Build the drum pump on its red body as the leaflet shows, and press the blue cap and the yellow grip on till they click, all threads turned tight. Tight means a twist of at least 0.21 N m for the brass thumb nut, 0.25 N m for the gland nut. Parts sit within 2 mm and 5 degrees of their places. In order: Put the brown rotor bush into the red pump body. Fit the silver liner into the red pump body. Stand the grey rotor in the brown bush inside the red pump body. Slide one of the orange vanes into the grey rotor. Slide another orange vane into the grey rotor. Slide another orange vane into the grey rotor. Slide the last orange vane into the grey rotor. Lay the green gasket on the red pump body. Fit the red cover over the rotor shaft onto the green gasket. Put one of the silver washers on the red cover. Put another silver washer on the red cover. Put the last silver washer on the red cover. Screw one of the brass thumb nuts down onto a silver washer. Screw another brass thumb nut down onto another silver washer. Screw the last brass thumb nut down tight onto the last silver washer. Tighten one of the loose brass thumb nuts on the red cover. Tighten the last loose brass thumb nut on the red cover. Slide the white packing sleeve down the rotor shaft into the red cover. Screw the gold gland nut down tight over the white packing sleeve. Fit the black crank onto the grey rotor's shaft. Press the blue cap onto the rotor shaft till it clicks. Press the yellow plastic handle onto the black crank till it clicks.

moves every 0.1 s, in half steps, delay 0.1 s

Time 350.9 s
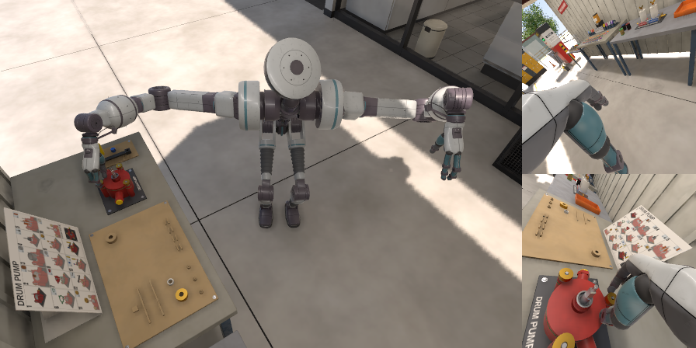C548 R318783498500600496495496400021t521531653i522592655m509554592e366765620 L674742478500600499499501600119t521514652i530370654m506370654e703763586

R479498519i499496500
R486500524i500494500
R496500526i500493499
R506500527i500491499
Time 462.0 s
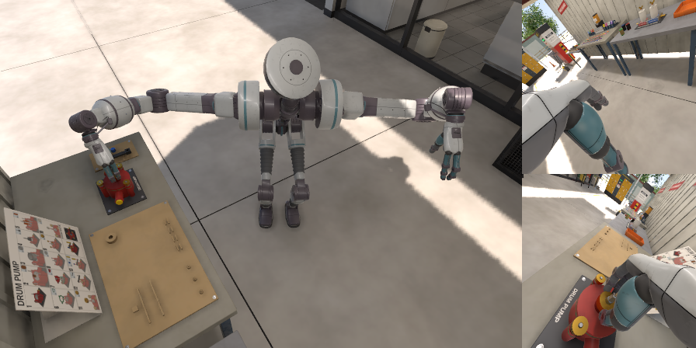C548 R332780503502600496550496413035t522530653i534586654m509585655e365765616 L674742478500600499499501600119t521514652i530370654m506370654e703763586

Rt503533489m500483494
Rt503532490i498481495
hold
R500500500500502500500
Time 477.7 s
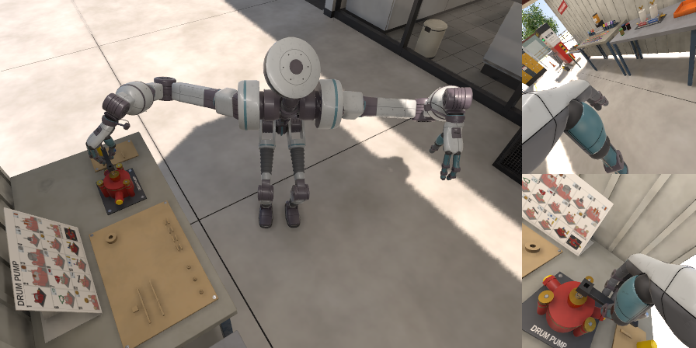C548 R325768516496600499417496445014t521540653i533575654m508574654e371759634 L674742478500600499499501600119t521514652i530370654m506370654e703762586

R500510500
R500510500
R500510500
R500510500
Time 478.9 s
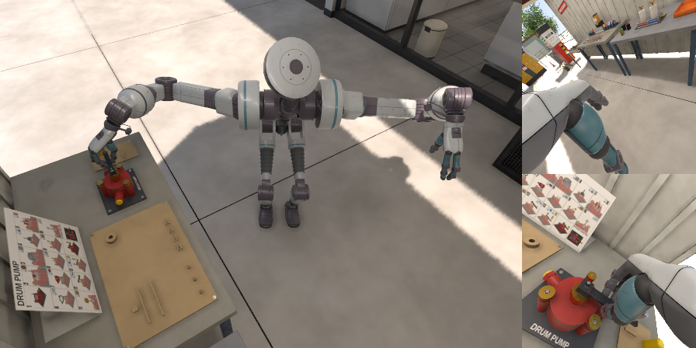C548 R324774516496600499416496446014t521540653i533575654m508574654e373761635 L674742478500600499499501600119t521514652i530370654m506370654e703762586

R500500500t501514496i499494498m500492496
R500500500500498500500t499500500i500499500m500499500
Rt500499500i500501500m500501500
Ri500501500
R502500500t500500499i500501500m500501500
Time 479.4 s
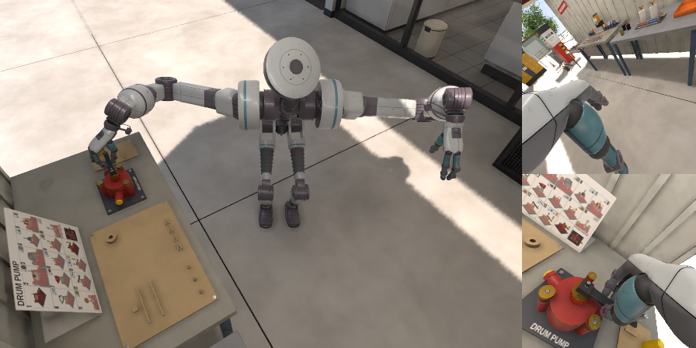C548 R324774516496600499417496445017t521538654i533576654m509575655e373761636 L674742478500600499499501600119t521514652i530370654m506370654e703762586

R502498500i500501500m500501500
R500488500t500496500i500505500m500505500
R500478500t500492500i500511500m500511500e495490495
R500474500t500493500i500509500m500509500e495490495
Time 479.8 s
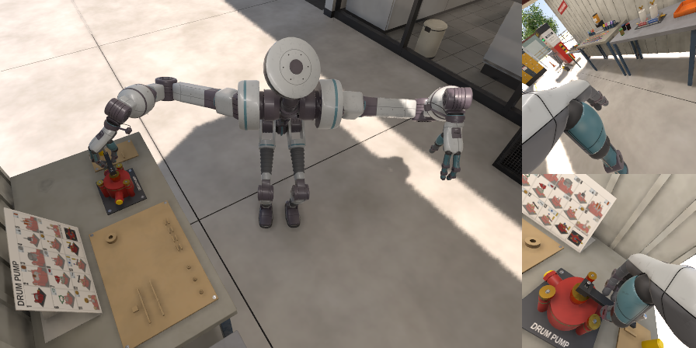C548 R325773516496600499417496445020t521537653i533578654m509577655e372761635 L674742478500600499499501600119t521514652i530370654m506370654e703762586

R500478500t500496500i500504500e493494493
R500488500i500499500e495498493
R500496500500502500500e499496496
hold
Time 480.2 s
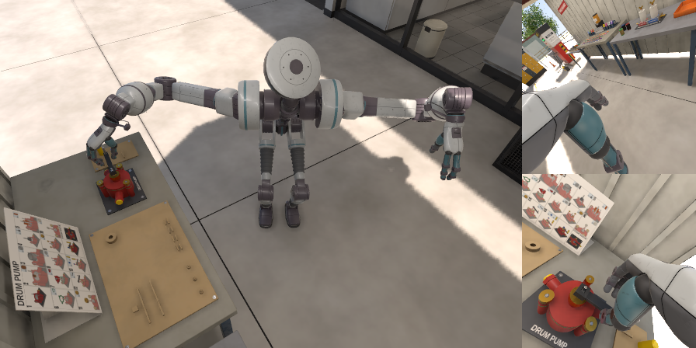C548 R325769516496600499417497445035t521530653i533586654m509586655e372759634 L674742478500600499499501600119t521514652i530370654m506370654e703762586

R500500500500500500500t500501500
R500496502500498500500t500499500i500501500
R493480515500492500500
R485462532500484500500t500499500
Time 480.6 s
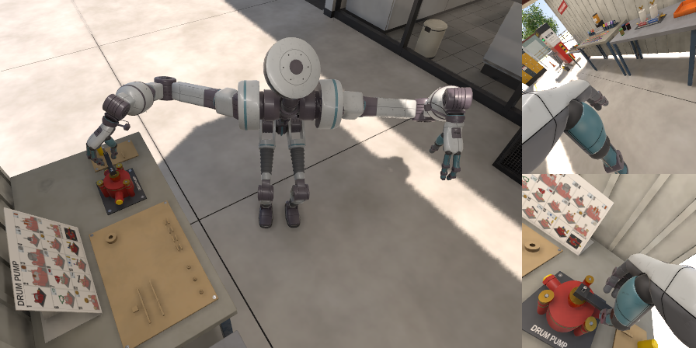C548 R325768516496600499416497445035t521530653i533585654m509586655e372759634 L674742478500600499499501600119t521514652i530370654m506370654e703763586

R477444553500476500500
R471434568500470500500
R471444568500466498500
R471464562500466498500e510506516
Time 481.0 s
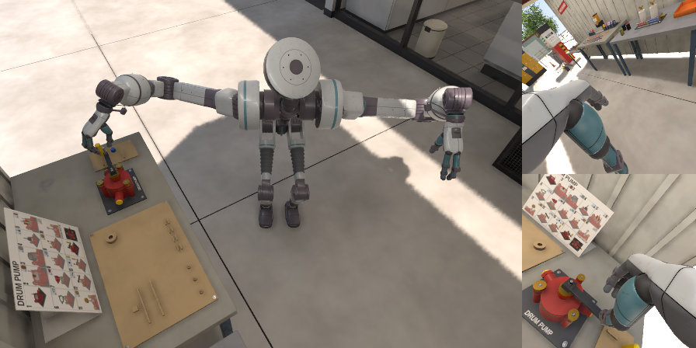C548 R320757526496600499427496432036t521529653i533586654m509586655e374761638 L674742478500600499499501600119t521514652i530370654m506370654e703763586

R475486551500470500500e511506518
R481504543500474500500
R477530551500470500500
R471552562500466500500
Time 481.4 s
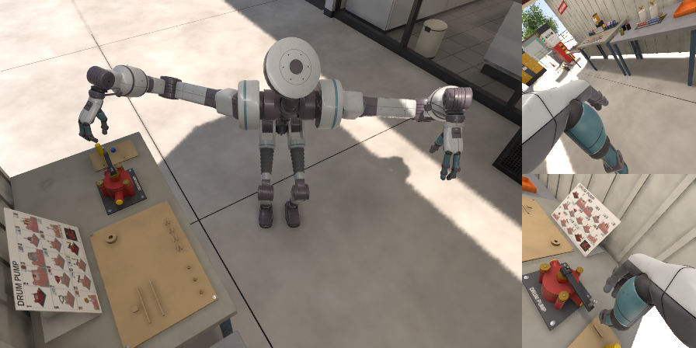C548 R315753538497600498445497417036t521529653i533586654m509586655e376763641 L674742478500600499499501600119t521514652i530370654m506370654e703763586

R469572566500466498500
R470584562500466498500
R472588558500464500500
R474586557500464500500
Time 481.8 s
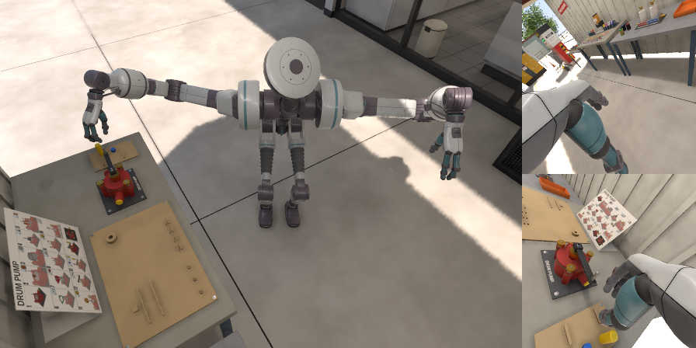C548 R309767552498600497469497405036t521529653i533586654m509586655e381772646 L674742479500600499499501600119t521514652i530370654m506370654e703763586

R475584555500464500500
R475578551500466500500
R481560539502474498500
R490540527502484498500
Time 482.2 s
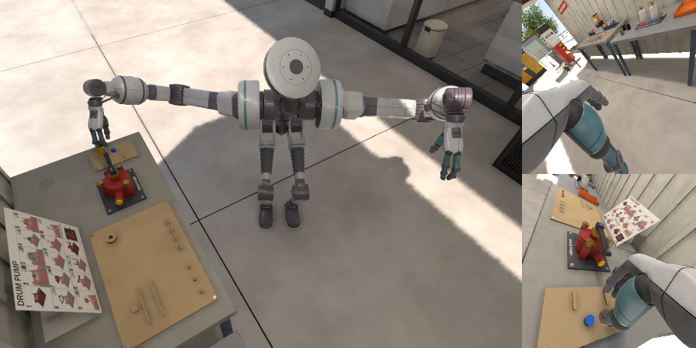C548 R303786564499600496495496400036t521529653i533586654m509586655e384780647 L674742478500600499499501600119t521514652i530370654m506370654e703763586

R496518512502492500500
R499504504
hold
R500500500500500500500
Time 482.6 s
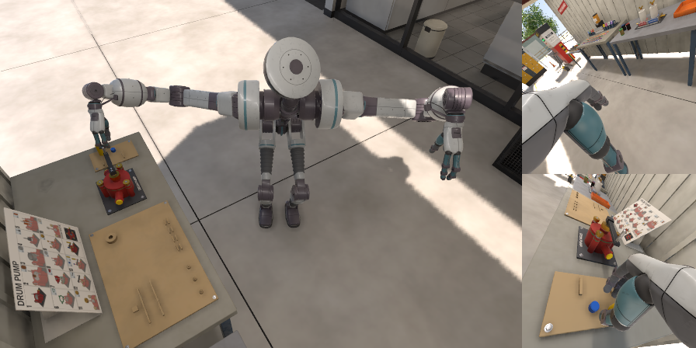C548 R302791567500600497503497400036t521529653i533586654m509586655e384781647 L674742478500600499499501600119t521514652i530370654m506370654e703763586

R500504500
R508514501
R518528501
R516536503
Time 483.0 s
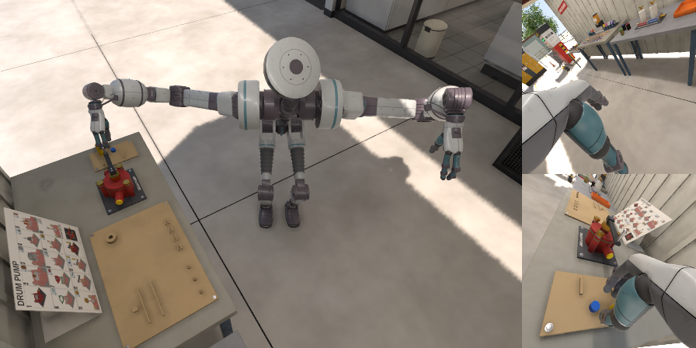C548 R303793567500600497503497400036t521529653i533586654m509586655e385782647 L674742478500600499499501600119t521514652i530370654m506370654e703762586

R510536502
R504534501e511508510
R500528500e509506508
R500516500
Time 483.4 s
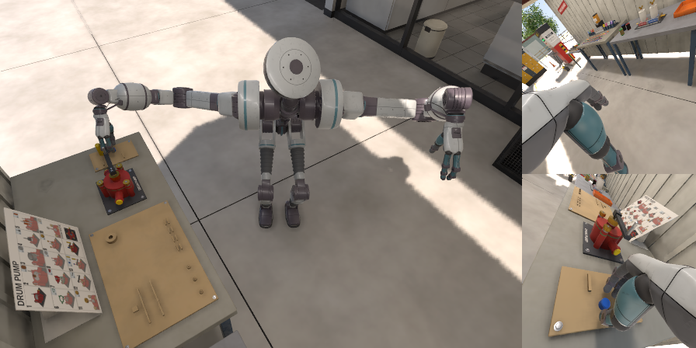C548 R305800568500600497503497400036t521529653i533586654m509586655e388785650 L674742478500600499499501600119t521514652i530370654m506370654e703763586

hold
hold
hold
Rt500504500i500498500m500496500
Rt500505500i500496500m500495500
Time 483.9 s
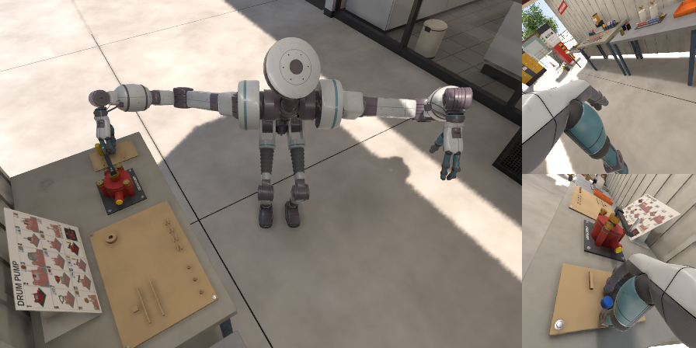C548 R305803568500600497503497400036t521530653i533586654m509586655e389786650 L674742478500600499499501600119t521514652i530370654m506370654e703763586

Rm501495500
Rt500504500i500496500m501495500
Rt500504500i500496500m500495500
Ri500496500m500494500
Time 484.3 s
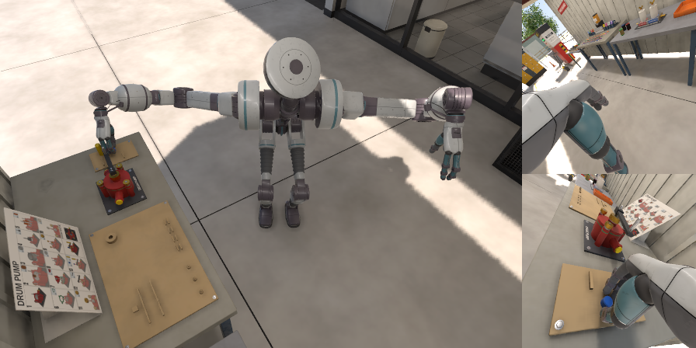C548 R305802568500600497503497400025t521535653i533581654m509579655e389786650 L674742478500600499499501600119t521514652i530370654m506370654e703763586

Rt500504500i500496500m500494500
Rt500504500i500496500m500494500
Rt500499500i500496500m500500499
Ri500496500
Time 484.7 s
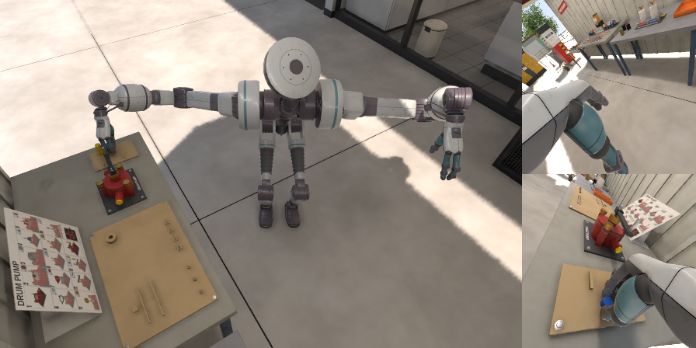C548 R305802568500600497503497400017t521538654i533577654m509574656e389786650 L674742478500600499499501600119t521514652i530370654m506370654e703763586

Rt500502500i500501500m500498499
Rt501509498i500499499m500494499
Rt501514497i500497499m499492498
Rt501514496i499495498
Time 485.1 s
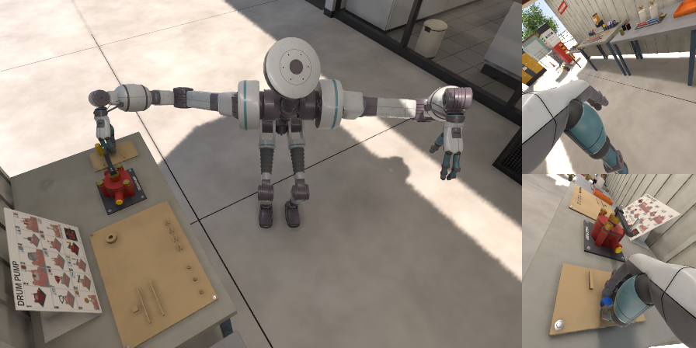C548 R305802568500600497503497400016t522538653i533576654m509573655e389786650 L674742478500600499499501600119t521514652i530370654m506370654e703763586

R500488498t500512497
R503466496
R506440487i499494499m500493497
R512420474t500512497
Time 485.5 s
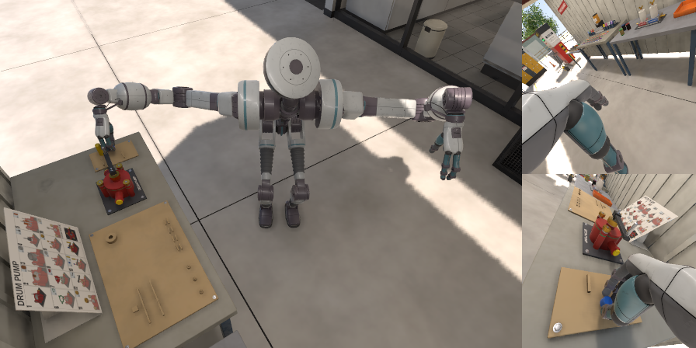C548 R305797567500600496503496400015t522539653i533576654m509573655e388785650 L673742478500600499499501600119t521514652i530370654m506370654e703763586

R517408460
R520406455t500513496
R520408451t500514496i499494498m499492497
R520408451t500515495i499493497e470456473
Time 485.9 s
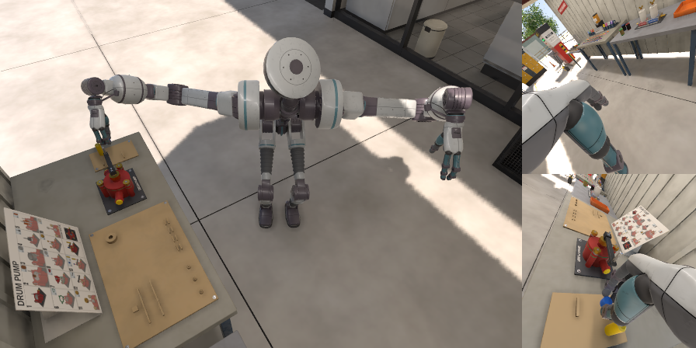C548 R309777558500600496503496400015t522539653i533575655m509573655e382777646 L674742478500600499499501600119t521514652i530370654m506370654e703762586

R521410449t500516495m499491496
R523412447
R527426437
R531444424
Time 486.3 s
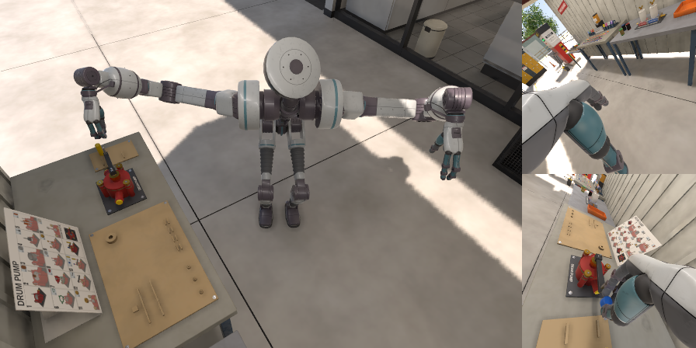C548 R314758547500600497503497400014t522540653i533575654m508572654e375768638 L674742478500600499499501600119t521514652i530370654m506370654e703762586

R536472415
R539502409e485490471
R538526407e489490480
R538536407
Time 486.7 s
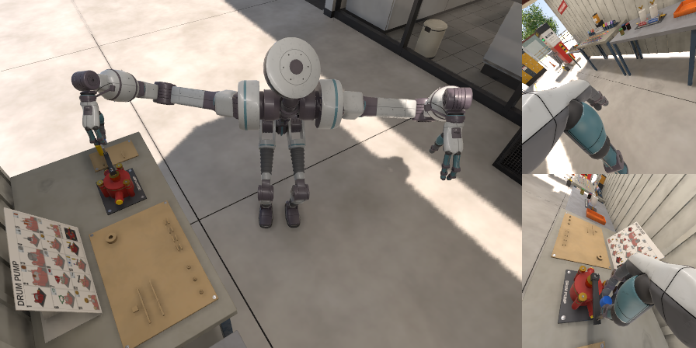C548 R322754527500600497503497400012t521540653i534576654m508570653e370764630 L674742478500600499499501600119t521514652i530370654m506370654e703762586

R537538411
R534536416
R529532432
R522522451t502515496i498491498m500495498
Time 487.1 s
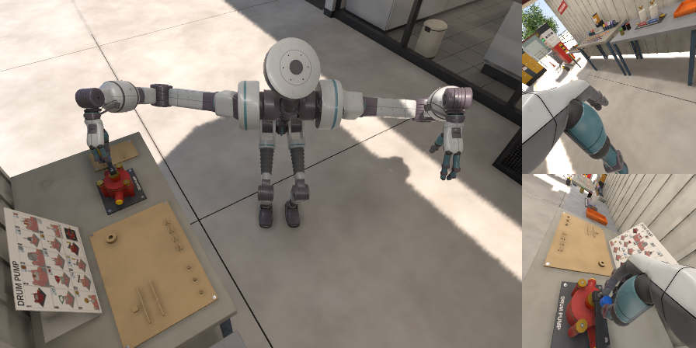C548 R329762508500600497503497400012t521540653i534576654m508570653e367763624 L674742478500600499499501600119t521514652i530370654m506370654e703763586

R510514473
R504506490
hold
hold
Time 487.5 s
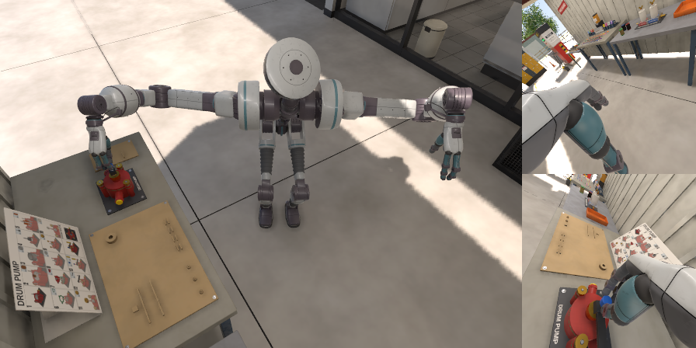C548 R332764503500600497503497400012t521541653i534577655m508570654e366763621 L674742478500600499499501600119t521514652i530370654m506370654e703763586

R500500500t501514496i498489496
R498500500497500495500
R494500501488500484500
R491500503489500482500e503510505
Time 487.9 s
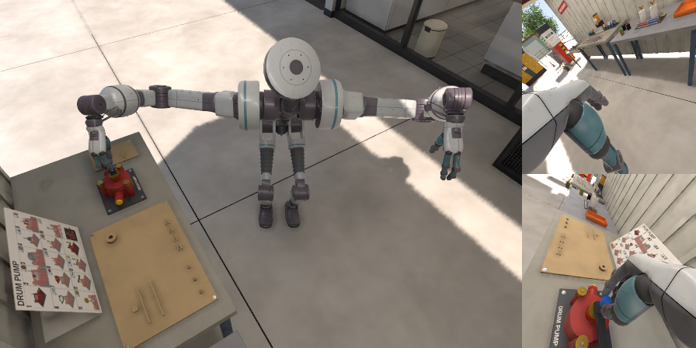C548 R332764503503600495503494400012t521541653i534576655m508570654e366763621 L674742478500600499499501600119t521514652i530370654m506370654e703763586

R493500503493500491500e501498504
R498500500498500498500
hold
hold
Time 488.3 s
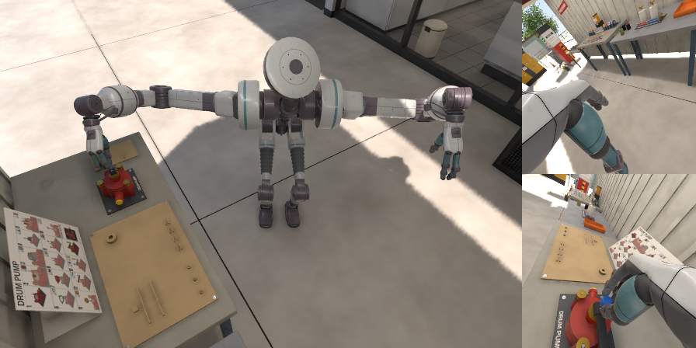C548 R331764503510599490503490401012t521540653i533576654m508570654e367764622 L674742478500600499499501600119t521514652i530370654m506370654e702762586

hold
hold
R500502502
hold
hold
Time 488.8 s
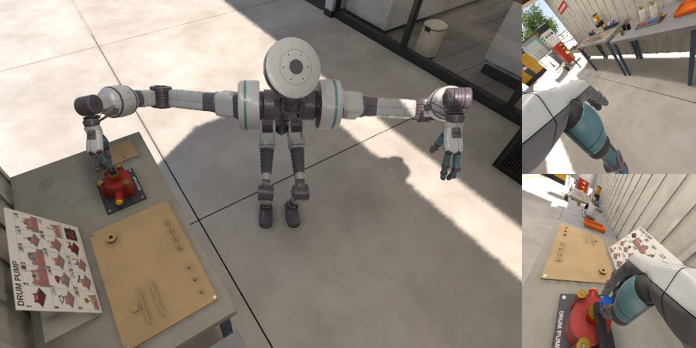C548 R331764503510599490503490401012t521540653i533576654m508570654e367764622 L674742478500600499499501600119t521514652i530370654m506370654e703762586

hold
R500502500
R502502498502500502500
R502504498503500505500
R502506500
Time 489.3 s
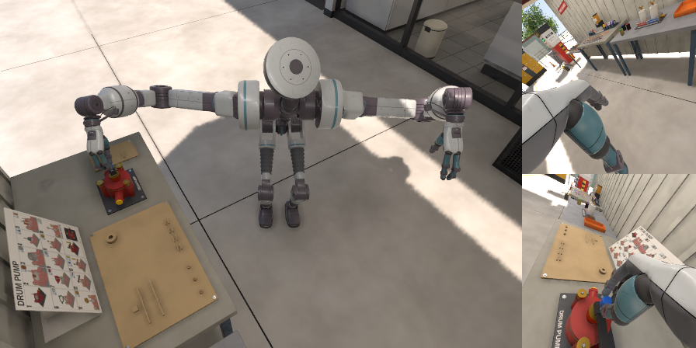C548 R331765503508599491503491400012t521540653i533576654m508570654e367764623 L674742478500600499499501600119t521514652i530370654m506370654e703762586

R500508500
R498508500
R500508500
R500510500
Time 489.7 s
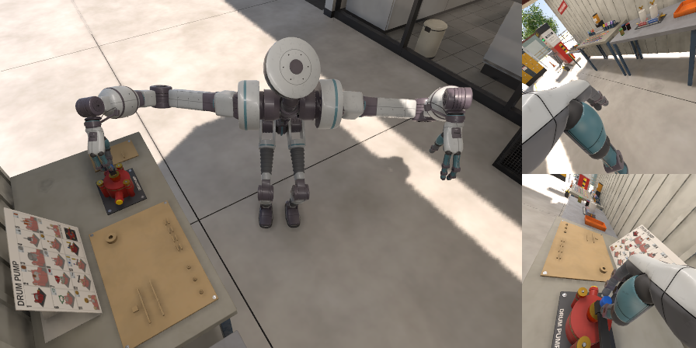C548 R331766503508599492503491400012t521540653i533576654m508570654e367764623 L674742478500600499499501600119t521514652i530370654m506370654e703762586

R500510500
R500508500
R500506500
hold
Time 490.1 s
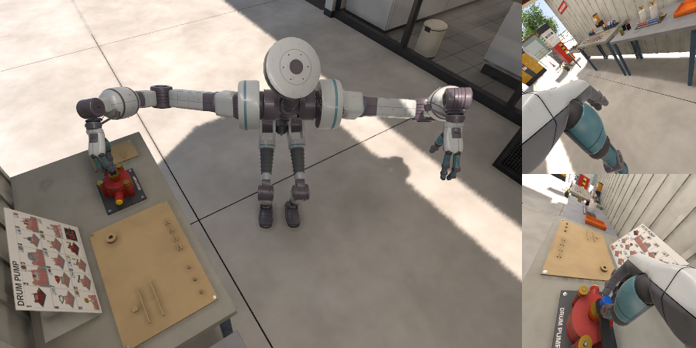C548 R331768503508599492503491400012t521540653i533576654m508570654e368765623 L674742478500600499499501600119t521514652i530370654m506370654e703762586

hold
Rt501519494i498488496m500493497
Rt503531488i497482493m500487493
R500504500t504538483i497478491m499484491
R500508500t504539483i496477491m499483491
R500512500
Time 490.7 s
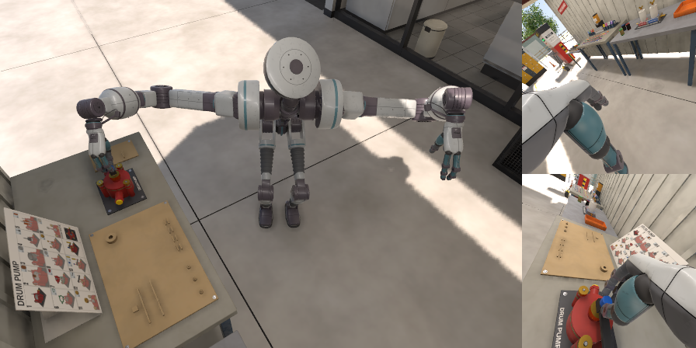C548 R331768503508599492503491400010t521542652i534575654m508569653e368765624 L674742478500600499499501600119t521514652i530370654m506370654e703762586

R500514498t505537484
R498518498
R498522498
R498526500t505539482i498479492m499484492
